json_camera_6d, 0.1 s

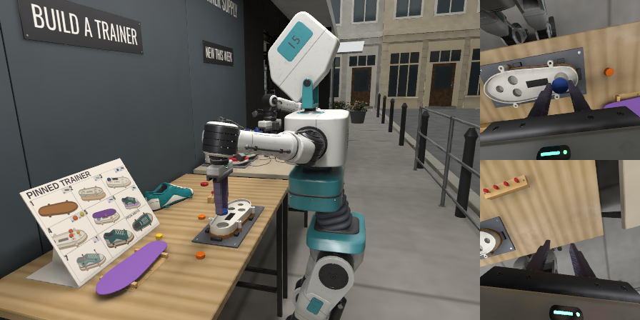R 150 -32 1587, 3 97 23, 67 -19 72, 51. L -65 172 1145, 3 97 23, -33 22 -92, 42. Base. Camera 526, -3 -97 -23
{"right": {"position": [0.150, -0.032, 1.587], "rotation": [-0.740, -0.131, 0.660, 0.672, -0.187, 0.716], "gripper": 0.051}, "left": {"position": [-0.065, 0.172, 1.145], "rotation": [0.942, 0.048, -0.332, -0.334, 0.222, -0.916], "gripper": 0.042}, "base": [0.000, 0.000, 0.000]}

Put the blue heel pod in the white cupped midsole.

{"right": {"position": [0.151, -0.032, 1.587], "rotation": [-0.739, -0.131, 0.660, 0.673, -0.185, 0.716], "gripper": 0.051}, "left": {"position": [-0.064, 0.172, 1.147], "rotation": [0.942, 0.047, -0.332, -0.334, 0.221, -0.916], "gripper": 0.032}, "base": [0.000, 0.000, 0.011]}
